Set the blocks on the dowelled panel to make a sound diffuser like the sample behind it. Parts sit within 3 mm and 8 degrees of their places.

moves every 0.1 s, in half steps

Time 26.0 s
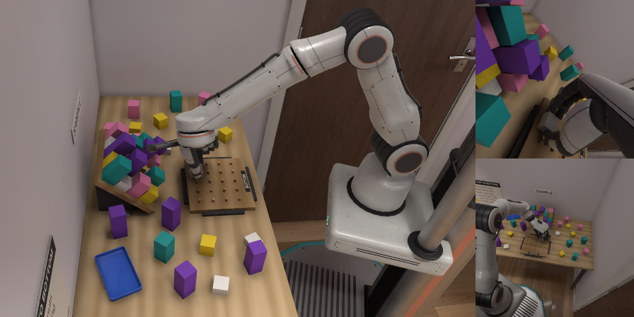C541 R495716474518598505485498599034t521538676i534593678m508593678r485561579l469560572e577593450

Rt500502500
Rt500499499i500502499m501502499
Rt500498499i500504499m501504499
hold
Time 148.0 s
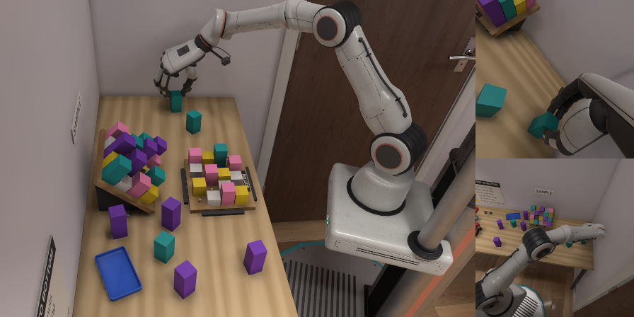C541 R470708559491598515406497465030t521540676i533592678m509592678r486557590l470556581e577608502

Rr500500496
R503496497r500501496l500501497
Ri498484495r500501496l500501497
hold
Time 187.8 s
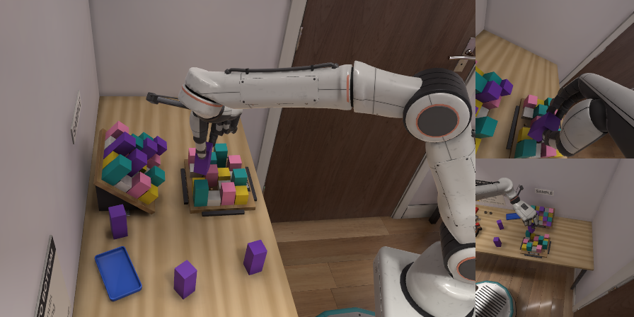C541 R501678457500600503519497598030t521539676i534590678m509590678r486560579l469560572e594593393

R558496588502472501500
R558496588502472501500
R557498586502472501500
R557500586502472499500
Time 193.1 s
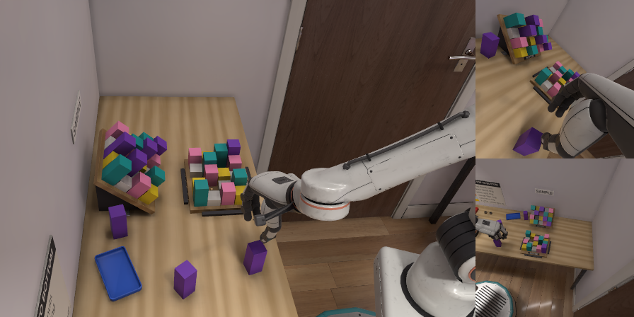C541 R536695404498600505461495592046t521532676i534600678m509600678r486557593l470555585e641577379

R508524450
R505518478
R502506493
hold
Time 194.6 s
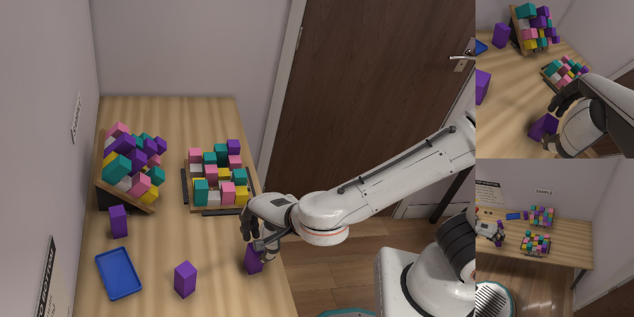C541 R536705398499600503461497592046t521532676i534599678m509600678r486557593l470555585e635578378

R502522501t500504500i500495500m500495500
R502510501i500495500m500495500
R501502502t500503500i499495500m500495500
Rt500503500i500495500m500495500
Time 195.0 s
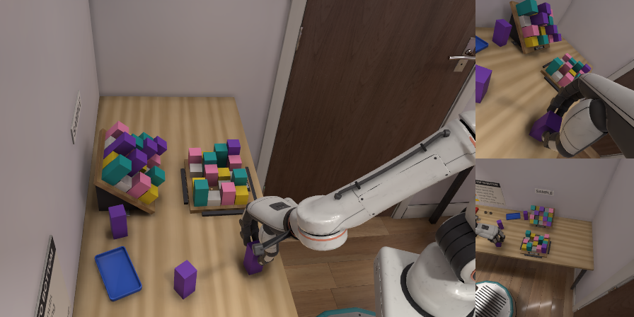C541 R536707399499600503461496592035t521536676i534593678m509593678r486557593l470555585e633578378

Rt500503500i500495500m500495500
R502498499t500499500i500498500m500495500
Rt501511498i499495499m500495498r500500499l500500498
Rt502525494i498490497m499491496r500500496l500500496
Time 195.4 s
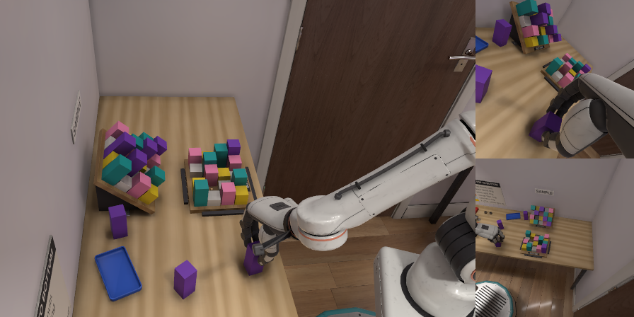C541 R536707398499600503461496592032t522537676i534590678m509590678r486557593l470555584e633578378

Rt503535489i498485495m499487493l501500496
R501496502m499486494r500500496l501501496
R501490502t503533489i498483494m499484493r500500496l501501496
R499472504r500500496
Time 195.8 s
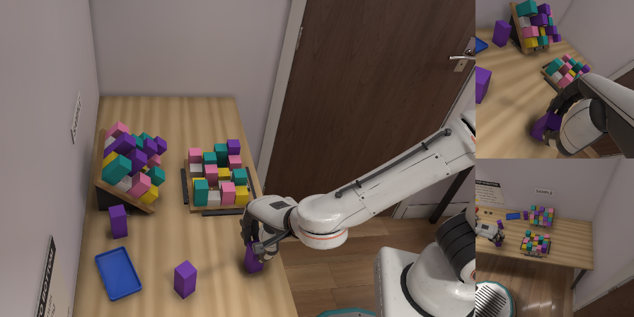C541 R536706399499600503461497592030t521539676i534590678m509590678r486557587l470556578e634578378

R495454514r500501496l500501497
R483442537500504500500r500501496l500501497
R471442563500508500500
R461452582500510500500r499501496l500501497
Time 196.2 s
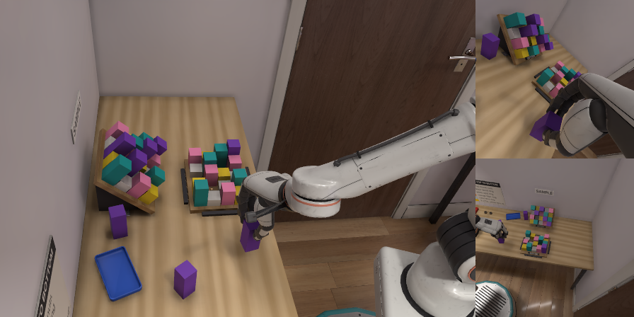C541 R531694409499600503464497593030t521539676i534590678m508590678r486558583l470558575e637578379

R459462589500510500500
R456470592502510499500
R456472594502512501500r500502499l500501499
R457474596502512501500
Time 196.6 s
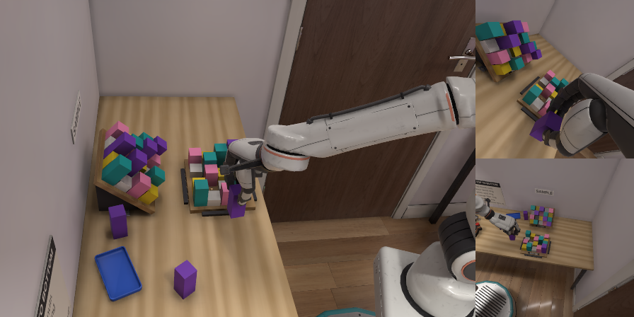C541 R521687429499600502472498596030t521539676i534590678m508590678r486560580l469559572e629579381

R456474594502512501500
R454474594504510501500
R456478592505510503500
R460484585503510503500
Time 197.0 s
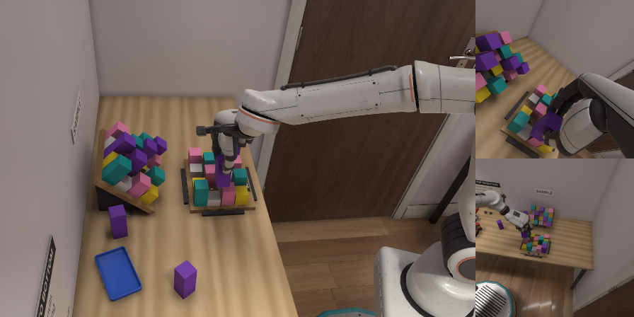C541 R512682449500600503479497598030t521539676i534590678m508590678r486560580l469559572e617582387

R467492573502510501500
R478506549
R488516524
R496512507503502503500
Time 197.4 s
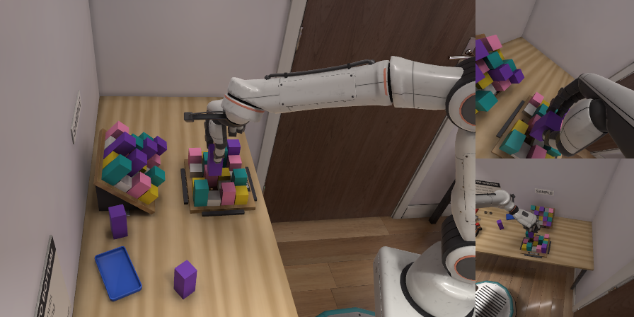C541 R507684458500600503483497598030t521539676i534590678m508590678r486560580l469559572e609585391

hold
hold
hold
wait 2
R504498499
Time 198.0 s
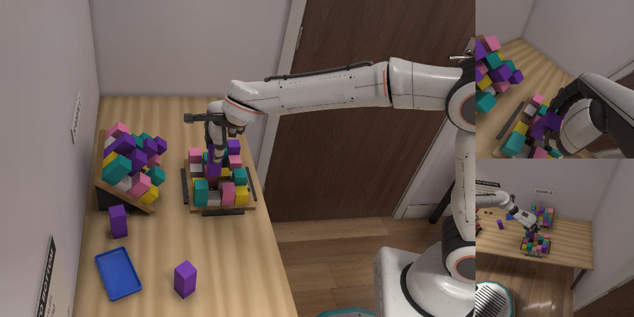C541 R507684458499600504484496599030t521539676i534590678m508590678r486560580l469559572e609585391

hold
hold
hold
R505502497499498502500
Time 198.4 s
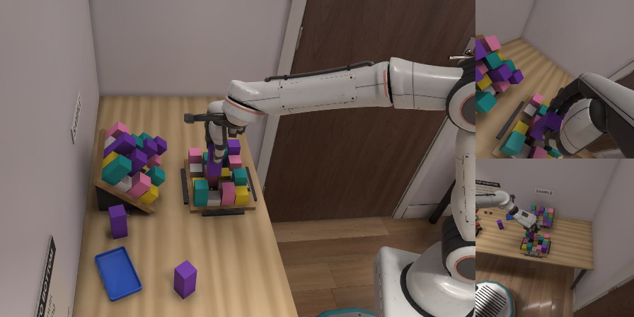C541 R507684458499600504484496599030t521539676i534590678m508590678r486560580l469559572e609585391

R509506494
R507520496
R504534499
R502540501
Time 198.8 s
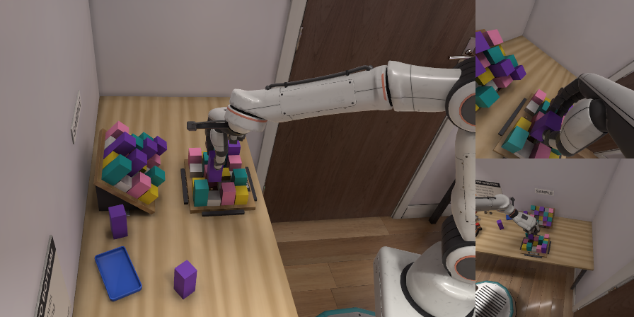C541 R508690458498600503483496598030t521539676i534590678m508590677r486560580l469559572e609585391

R501536502
R500538500
R502542499
R504542501500500500500
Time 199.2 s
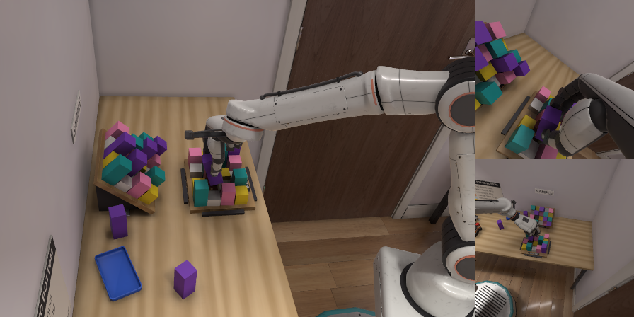C541 R506696458497600503483496598030t524539676i534591678m508590677r486560580l469559572e606587392

R506540500t500525493i497486496m500488496
R510538497t499508498i499494499m500496499
R510532497t499498501i500499500m500502501
R510522497t499496500i500498499m500503500
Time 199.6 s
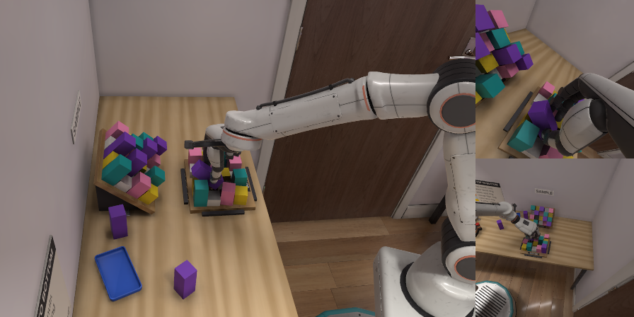C541 R507703458498600503483497598031t524539676i535594679m508589677r486560580l469559572e603588393

Rt499498500
hold
hold
Rt498503500i499497500r500497514l501496512
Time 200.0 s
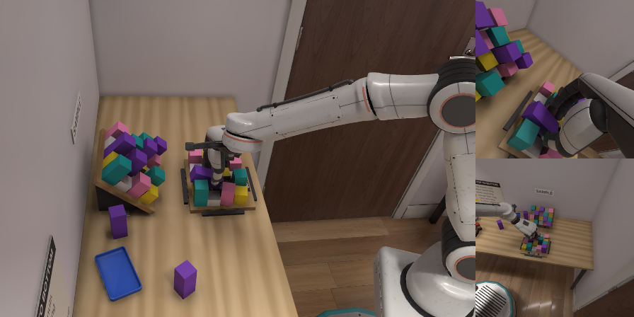C541 R507703458498600503483496598034t523537676i535593678m508591677r486560580l469559573e603588393

Rt499507499i498495499m500498500r500497511l501497510
Rt500516497i498491498m500494499r500499505l501499504
Rt502526493i498486496m500489496r500501496l501501497
Rt503531490i498483495m500487495
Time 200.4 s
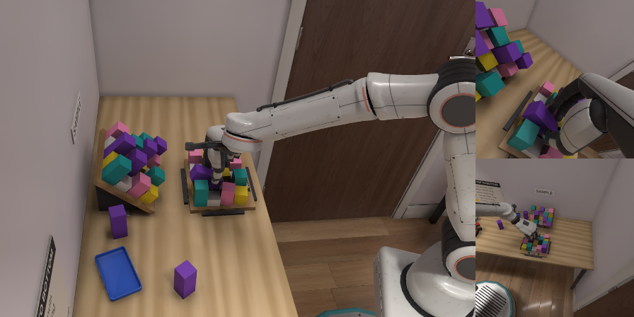C541 R507703458498600503483496598028t522541676i534592678m508588677r486558587l470557579e603588393

Ri497482494m500489495r500501496l501501497
R502492499t503531490i497480494m499487495r500501496l500501497
R502476499r499501496l500501497
R502464499t504531490r499501496l500501497
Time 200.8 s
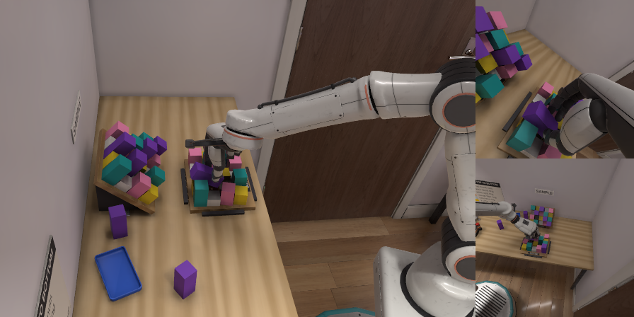C541 R507700458497600503483496598028t521541676i534592679m508588677r486559583l469558575e604588393

R502460499
R500460500r500501497l500501498
R501458502
R502460501t505531490r500502498
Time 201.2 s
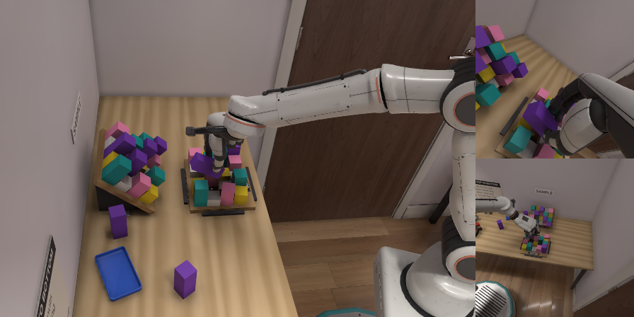C541 R507692458497600503483496598028t521541676i535592679m508588677r486560580l469559573e607586392

R504466499
R502476499
R502488499
hold
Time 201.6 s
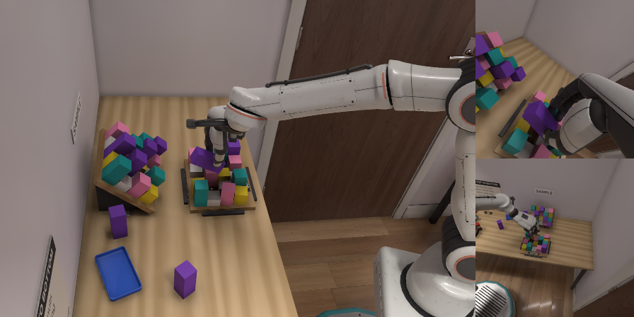C541 R507688458498600503483496598028t522541676i535592679m508588677r486561579l469559573e609585391

hold
R502474499
R502446499
R502416501
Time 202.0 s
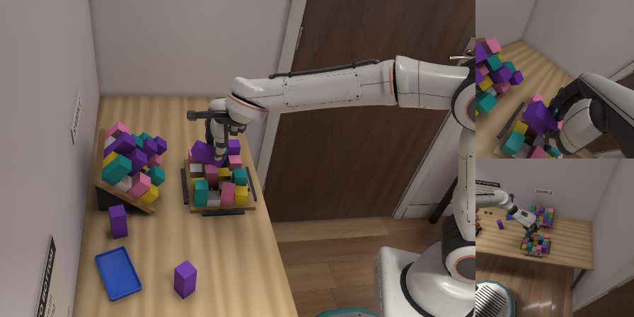C541 R507680458497600503483496598028t522541676i535592679m508588677r486561579l469559573e611584391

R502404506499500502500
R501406520498498509500
R499420537496496517500t506531489i496480493
R498442556494496526500
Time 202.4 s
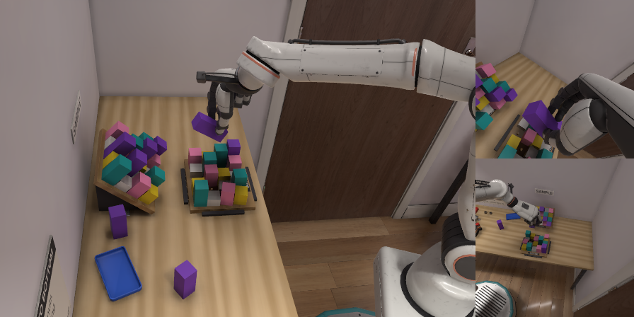C541 R506662463488599501481497598028t522541676i534592679m508588677r486561579l469559573e617582390

R498460571494496534500
R499480577493494537500
R499488577494494539500
R500494572493496537500
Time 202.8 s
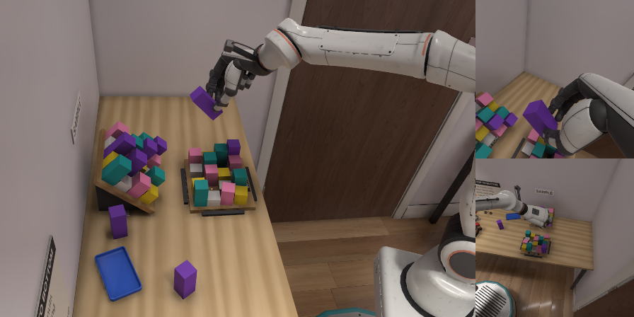C541 R504657479463593495478497597028t523541676i534592679m508588677r486561579l469559573e622581393

R499496568494496534500
R499496560495496530500
R501498551496498524500
R501498543495500522500
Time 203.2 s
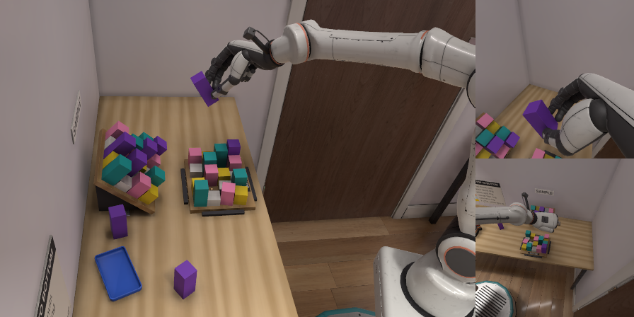C541 R502656492446583489475496597028t523541676i534592679m508588677r486561579l469559573e623582398

R498498542495498522500
R498498542495498522500
R500500539495498520500
R500502539497498519500
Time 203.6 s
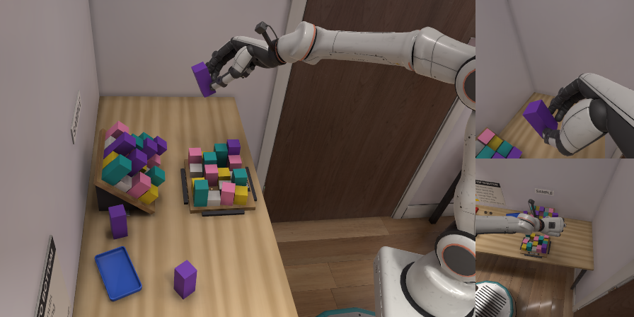C541 R501655501434574485474496596028t523541676i534592679m508588677r486561579l469559573e621584404

R498502540495498520500
R498508542493498522500
R497516546494498524500
R498524548494498524500
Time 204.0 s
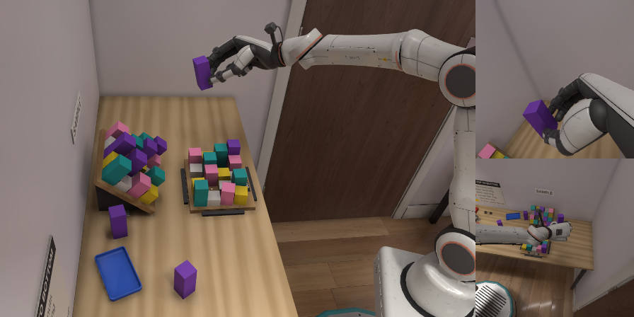C541 R500657510424562480472496596028t523541676i534592679m508588677r486561579l469559573e619588412

R497546544495498522500
R498572533496498517500
R498596517497500511500
R501604504
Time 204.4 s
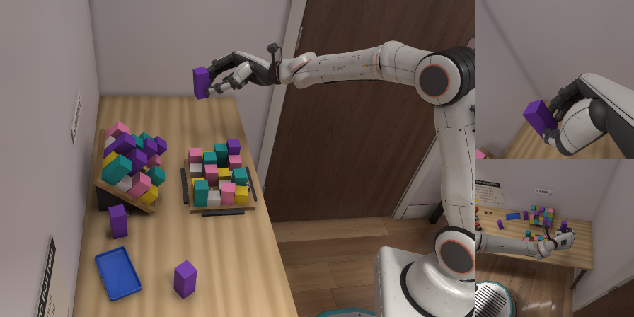C541 R499673517419554477471496596028t523541676i534592679m508588677r486561579l469559573e614595424

R501610496
R500610494t504531490i497479493
R500608494
R501606496
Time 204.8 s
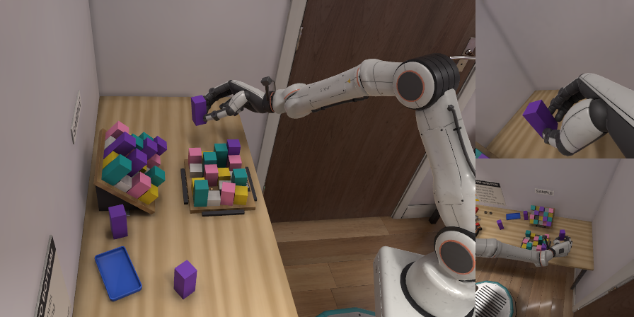C541 R499698517418553477471496596028t523541676i534592679m508588677r486561579l469559573e608604432

R501602498
R503594497
R503570497
R501544498
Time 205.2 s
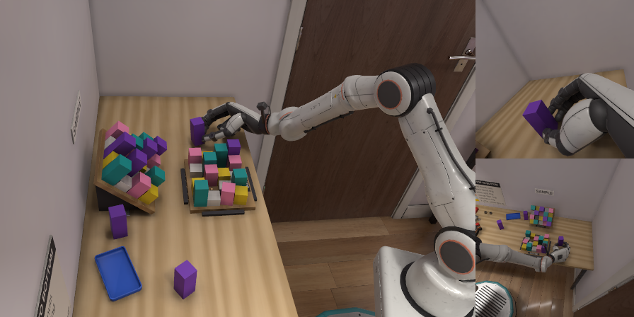C541 R499716517418553477471496596028t522541676i534592679m508588677r486561579l469559573e604614439

R501518498
hold
hold
Rt504529491i497480494m500488495
Rt502514497i499490498m500494498
